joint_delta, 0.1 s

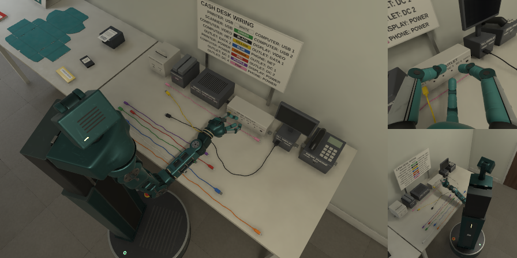R joints -57 6 99 79 -12 59, 405 475 133, 72 63 -28, 32 -66 -67, 29, tips 0 -23 152, 20 11 152, -20 11 152. Torso joints 595. Base. Camera 440 -305 1292, -17 50 -85, 96 28 -3

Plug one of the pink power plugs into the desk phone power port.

R485510485599588451501t500500500i500500500m500500500
